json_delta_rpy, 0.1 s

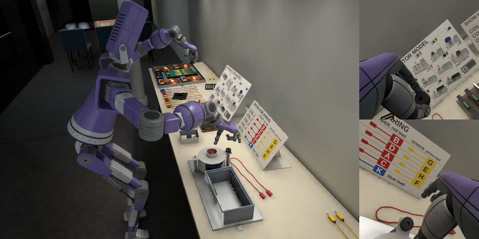R 559 -342 159, 0 1 -100, 99 -16 0, 72, tips 15 -12 123, 16 106 123, 6 44 75, -10 41 66. L 541 319 368, 1 0 -100, -99 15 -1, 11, tips 16 -28 124, 15 -63 125, 7 -45 63, -10 -43 56. Base. Camera 181 -1318 883, 13 86 -49, 98 -19 -6

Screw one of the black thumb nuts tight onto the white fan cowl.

{"right": {"position": {"x": 0.2, "y": 4.5, "z": 0.0}, "grip": 0.64, "thumb": {"thumb_x": -1.1, "thumb_y": 10.2, "thumb_z": 1.1}, "index": {"index_x": -1.0, "index_y": -11.5, "index_z": 2.2}}, "left": {"grip": 0.00}}
